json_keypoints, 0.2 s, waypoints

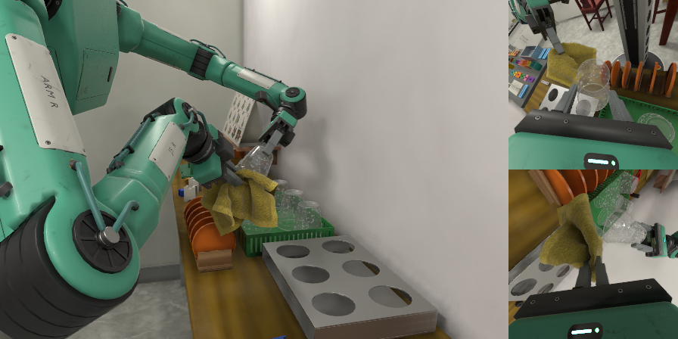R 397 -6 239, 55 58 -60, -5 74 67, 9. L 474 176 245, -51 -64 -58, -33 77 -55, 59. Base. Camera 347 -817 452, 11 97 -23, 99 -11 0
{"right": {"points": [330.5, -75.3, 311.4, 397.4, -16.7, 229.5, 396.0, 4.5, 248.5]}, "left": {"points": [535.2, 252.7, 314.0, 461.2, 206.5, 222.7, 487.1, 146.0, 266.5]}, "base": [0.0, 0.0, 0.000]}

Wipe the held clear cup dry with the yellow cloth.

{"right": {"points": [324.0, -72.8, 310.2, 393.6, -1.4, 242.2, 392.0, 14.3, 261.7]}, "left": {"points": [540.3, 261.1, 300.9, 459.0, 202.3, 224.7, 489.8, 149.5, 271.4]}, "base": [0.1, 0.1, 0.000]}
